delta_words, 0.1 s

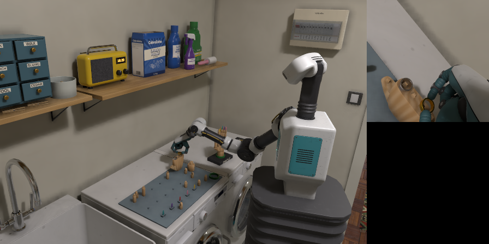R 3 805 1597, 0 100 0, -97 0 24, 9, tips 18 30 106, 18 63 108, 6 45 63, -10 42 56, -22 42 51. Base. Camera 1761, 1 35 94, 100 -3 0

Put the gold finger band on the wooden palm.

R left 1 down 1 tipright 1 close 9t500507497i501493496m500500500r500500500l500500500 B500500500
